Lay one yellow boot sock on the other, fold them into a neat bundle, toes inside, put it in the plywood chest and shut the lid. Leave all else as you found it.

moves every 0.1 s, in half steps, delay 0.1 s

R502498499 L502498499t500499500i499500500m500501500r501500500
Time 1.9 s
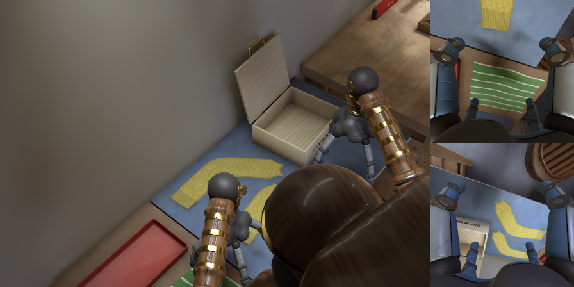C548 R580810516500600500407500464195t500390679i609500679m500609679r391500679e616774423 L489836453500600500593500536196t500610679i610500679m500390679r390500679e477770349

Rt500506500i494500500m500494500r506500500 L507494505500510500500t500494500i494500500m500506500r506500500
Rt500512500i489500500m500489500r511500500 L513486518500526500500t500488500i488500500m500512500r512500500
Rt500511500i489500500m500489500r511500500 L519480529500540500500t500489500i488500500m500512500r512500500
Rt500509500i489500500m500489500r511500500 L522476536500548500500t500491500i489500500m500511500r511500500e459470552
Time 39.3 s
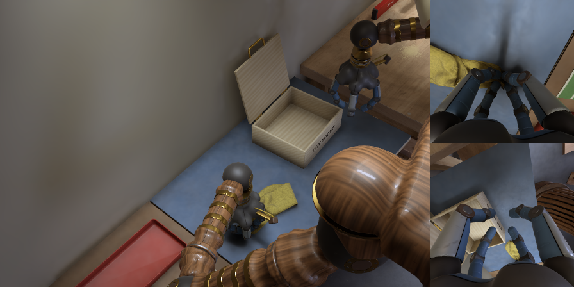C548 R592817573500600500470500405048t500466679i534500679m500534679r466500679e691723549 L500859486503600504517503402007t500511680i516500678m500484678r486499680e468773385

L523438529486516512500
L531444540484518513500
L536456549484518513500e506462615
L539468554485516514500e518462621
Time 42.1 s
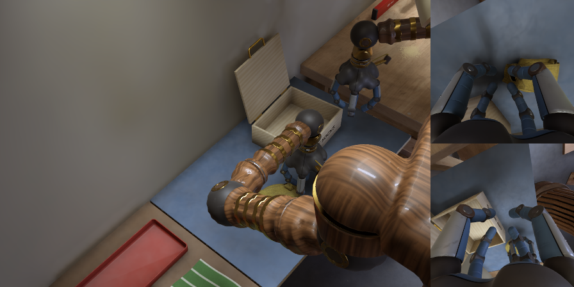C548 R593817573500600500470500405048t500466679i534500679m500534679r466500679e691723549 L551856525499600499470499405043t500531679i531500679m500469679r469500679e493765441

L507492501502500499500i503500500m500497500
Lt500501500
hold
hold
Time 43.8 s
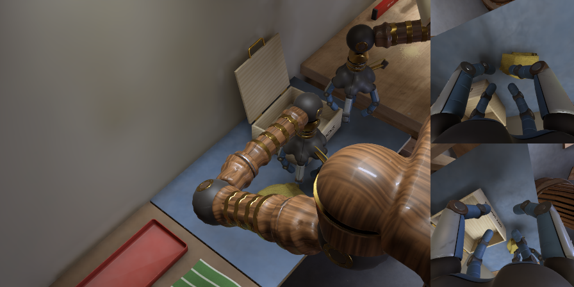C548 R586819567500600500462500407086t500447679i552500679m500552679r448500679e686728551 L543834518500600501474501403048t500534679i534500679m500466679r467500679e479760431

R445512445500520500500t500482500i519500500m500519500r481500500 L414482427497486499500e444504420
R447512444500520500500t500482500i519500500m500519500r481500500 L415484429498488501500e448502419
R449514443500518500500t500483500i519500500m500519500r481500500 L414484427498488501500e453500416
R447514444500518500500 L414482427498486501500e457496414
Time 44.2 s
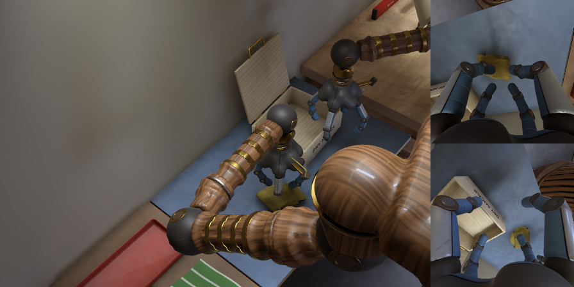C548 R574822555500600500448500414131t500424679i574500679m500574679r426500680e675736554 L524830503500600501484501401048t500534679i534500679m500466679r467500679e466761411

R447512444500520500500 L414482427498486501500e460492415
R445512445500520500500r497500499 L414484427497488499500e464492415
R445512445500520500500t500499500 L414484427497488499500e469490412
R447512444500518500500 L414482427498486501500e474486412
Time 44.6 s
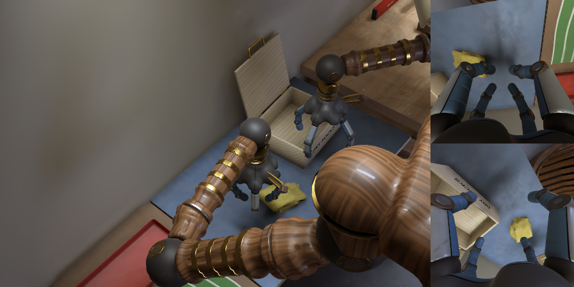C548 R562825543501600500436500423149t500416679i584500679m500584679r416500679e663745554 L505826488500600501494501400048t500534679i534500679m500466679r467500679e458760390

R448514446501518502500 L417482428498486501500e477482413
R447514444501520502500 L417482428498488501500
R447512444500520500500 L417482428498488501500
R447512444500518500500 L415482429498488501500
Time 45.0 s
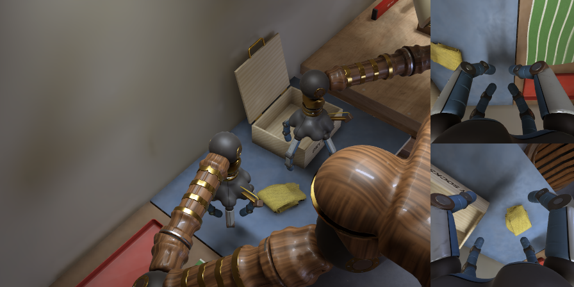C548 R550828531500600500425500434149t500415679i584500679m500585679r415500679e650754553 L486823472500600501503501400048t500534679i534500679m500466679r467500679e454756370

R447512444501518502500 L416482430497488499500e490476422
R447514444501520502500 L418482429497486499500e493474423
R449514447500520500500 L418482431500486500500e499476427
R454510454500516500500 L430484441500490500500
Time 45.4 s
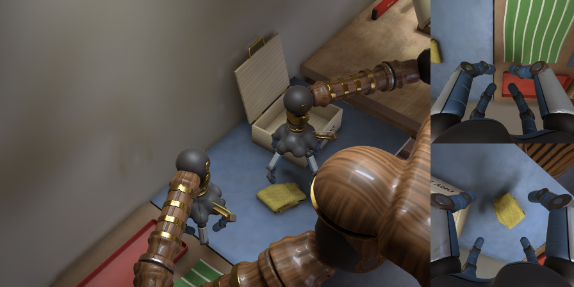C548 R538832519501600500415500447150t500415679i584500679m500585679r415500679e636763549 L467819457500600500514500401048t500534679i534500679m500466679r467500679e453751351

R466508463501512502500 L445488454498492501500
R484504481 L471492474
hold
hold
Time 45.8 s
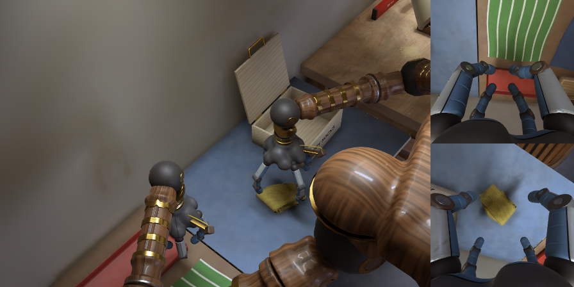C548 R531833513500600500412501453150t500415679i584500679m500585679r415500679e630766546 L456817448501600500518500402048t500534679i534500679m500466679r467500679e454749344

hold
R502498499
hold
hold
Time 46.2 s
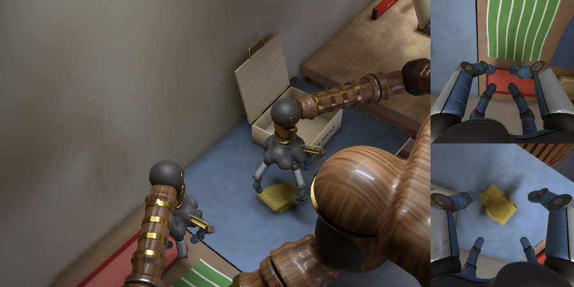C548 R531833513500600500412500453150t500415679i584500679m500585679r415500679e630766546 L457817449500600500518500402048t500534679i534500679m500466679r467500679e454749344

hold
L504498500
hold
hold
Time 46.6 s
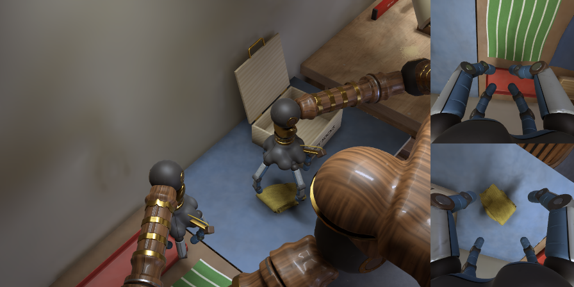C548 R531833513500600500412500453150t500415679i584500679m500585679r415500679e630766546 L457817449500600500518500402048t500534679i534500679m500466679r467500679e454749344

hold
R501528511t500494500i506500500m500506500r495500500
R501558520t500492500i508500500m500508500r492500500
R501570520
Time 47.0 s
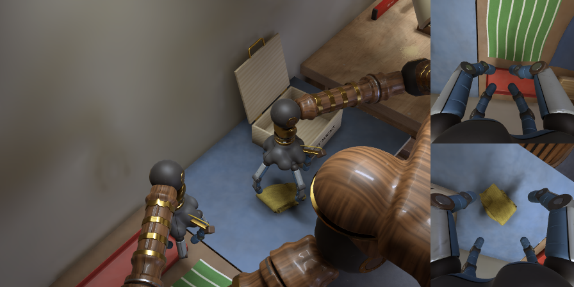C548 R531838515500600500412500453155t500412679i587500679m500587679r413500679e631767545 L457817449500600500518500402048t500534679i534500679m500466679r467500679e454749344

R501574515
R502570508
R504564503
R503556501
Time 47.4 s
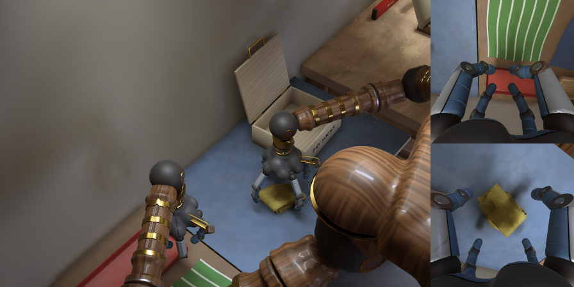C548 R531854518500600500412500453165t500408679i592500679m500592679r408500679e631771542 L457817449500600500518500402048t500534679i534500679m500466679r467500679e454749344

R502550499
R502530499
Re495498503
hold
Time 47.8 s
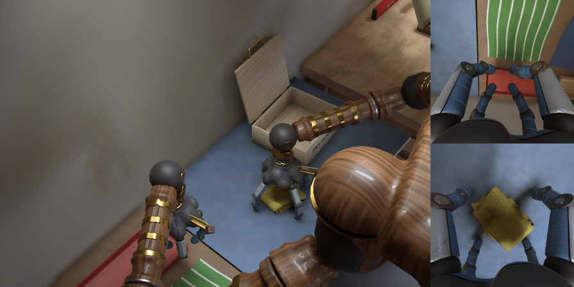C548 R531862518500600500412500453165t500408679i592500679m500592679r408500679e631773540 L457817449500600500518500402048t500534679i534500679m500466679r467500679e454749344

Rm500501499
Rt500506500i499500500m500499500r503500500
Rt500511500i493500500m500493500r509500500
Rt500512500i489500500m500488500r513500500
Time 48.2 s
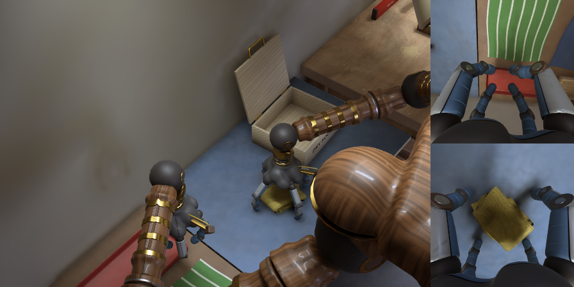C548 R531862518500600500412500453159t500413679i591500679m500591679r410500679e631773540 L457817449500600500518500402048t500534679i534500679m500466679r467500679e454749345

Ri489500500m500488500r513500500
Rt500504500i488500500m500488500r513500500
Rt500503500i488500500m500488500r513500500
Rt500503500i488500500m500488500r513500500
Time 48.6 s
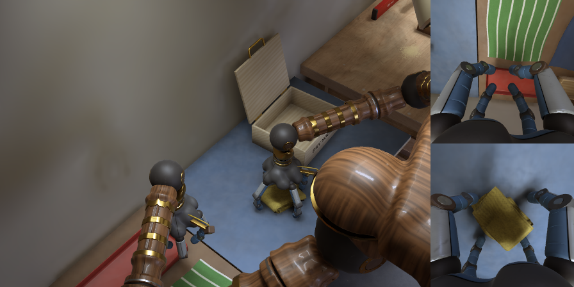C548 R531862518500600500412500453139t500421679i581500679m500580679r423500678e631773540 L457817449500600500518500402048t500534679i534500679m500466679r467500679e454749345

Rt500505500i488500500m500488500r512500500
Rt500507500i488500500m500488500r512500500
Rt500508500i488500500m500488500r512500500
Rt500510500i488500500m500488500r512500500
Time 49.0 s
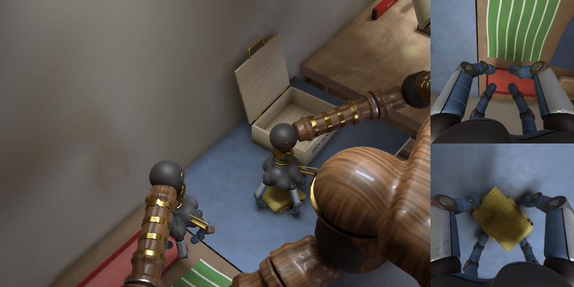C548 R531862518500600500412500453117t500428679i567500679m500565679r438500678e631773540 L457817449500600500518500402048t500534679i534500679m500466679r467500679e454749345

Rt500512500i488500500m500488500r512500500
Rt500512500i488500500m500488500r511500500
Rt500512500i488500500m500488500r511500500
Rt500512500i488500500m500488500r511500500
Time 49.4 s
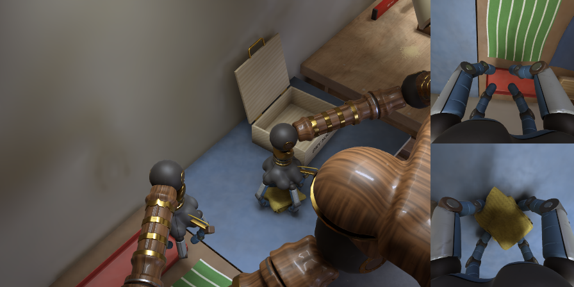C548 R531862518500600500412500453091t500442679i554500679m500552679r451500679e631773540 L457817449500600500518500402048t500534679i534500679m500466679r467500679e454749345

Rt500513500i488500500m500488500r505500500
Rt500513500i489500500m500495500r505500500
Rt500508500i495500500m500495500r504500500
Rt500506499i495500500m500495500
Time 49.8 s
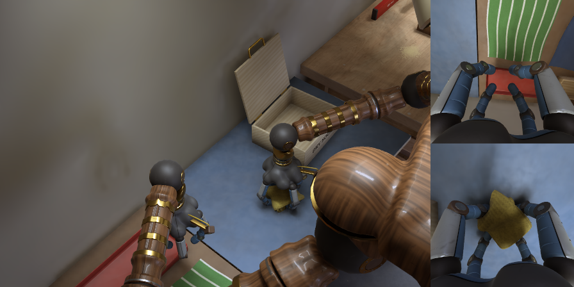C548 R531862518500600500412500453069t500456679i542500679m500544679r458500679e631772540 L457817449500600500518500402048t500534679i534500679m500466679r467500679e454749345

Ri496500499m500495499r503500499
Rt500507498i490500497m500490497r508500497
Rt500510497i485500495m500485495r513500495
R504496500t500510496i486500495m500486495r513500495
